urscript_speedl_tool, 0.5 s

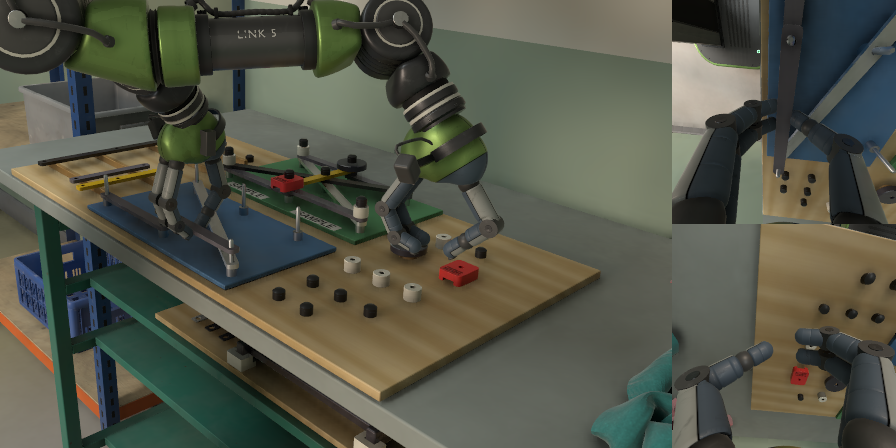R 119 323 735, 0 100 0, -85 -1 52, 21, tips 0 -20 129, 12 19 131, -12 19 130. L -177 368 908, -4 100 -4, 73 6 68, 10, tips 0 14 144, 12 -13 146, -12 -13 146. Base. Camera 429, 1 37 93, 100 -4 0

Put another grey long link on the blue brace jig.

speedl(in_tool([0.000, 0.000, 0.000, 0.00, 0.00, 0.00]), a=5) # right
rq_move(211) # right
set_thumb([0.000, 0.000, 0.000]) # right
set_index([0.000, 0.000, 0.000]) # right
set_middle([0.000, 0.000, 0.000]) # right
speedl(in_tool([0.000, 0.000, 0.023, 0.00, 0.00, 0.00]), a=5) # left
rq_move(255) # left
set_thumb([0.000, 0.000, 0.000]) # left
set_index([0.000, 0.000, 0.000]) # left
set_middle([0.000, 0.000, 0.000]) # left
set_base([0.000, 0.000, 0.000])
